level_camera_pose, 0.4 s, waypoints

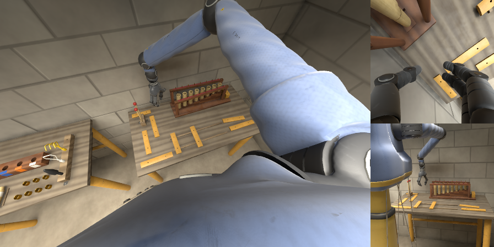R -218 766 683, 0 100 0, -38 0 -93, 49, tips 0 -37 177, 15 35 178, -15 35 178. Base. Head -16 58. Camera 928, 0 85 52, 100 0 0
R446692421500600500462500407049t500500500i500500500m500500500 B500500500 E500500

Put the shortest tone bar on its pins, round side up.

R429706421500600500506500400049
